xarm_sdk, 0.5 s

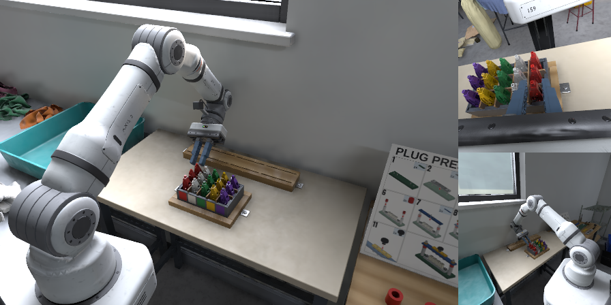R 498 -80 99, -85 2 -53, 13 98 -17, 21. Base. Camera -243 -420 688, 78 25 -57, 31 -95 0
arm.set_servo_cartesian([498.1, -79.9, 99.1, -162.2, -56.5, 157.6])
arm.set_gripper_position(161)
base.move(0.0, 0.0, 0.0)

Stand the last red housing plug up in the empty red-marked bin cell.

arm.set_servo_cartesian([517.9, -83.2, 191.8, -172.8, -30.7, 165.2])
arm.set_gripper_position(463)
base.move(0.1, 0.0, 0.0)
